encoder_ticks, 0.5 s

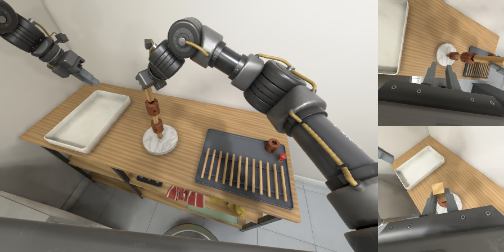R joints 87 -10 -67 71 -69 -31 108, 603 210 388, 46 53 -71, 76 -66 0, 21. L joints 125 56 -123 85 -61 29 117, 594 426 392, 27 -36 -89, -19 -93 32, 24. Torso joints 856. Base. Camera 128 7 727, 64 6 -77, 9 -100 0
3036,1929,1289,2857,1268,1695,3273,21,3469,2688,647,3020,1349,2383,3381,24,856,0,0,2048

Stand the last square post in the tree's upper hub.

3034,1930,1287,2859,1270,1694,3271,0,3469,2688,647,3021,1349,2383,3381,24,856,0,0,2048
